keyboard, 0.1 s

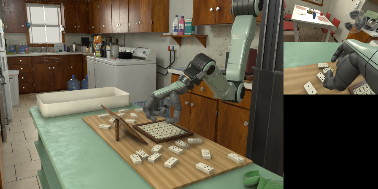R 66 299 860, -15 94 -31, -98 -10 15, 18, tips 22 30 129, 23 81 130, 8 53 90, -13 48 80. Camera 446, 0 22 98, 100 0 0

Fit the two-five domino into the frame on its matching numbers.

> d4 f7 w6 i1 q4 l1 x2 thumb 0 -3 1 index -1 4 2 middle 0 -1 3 ring 0 0 2
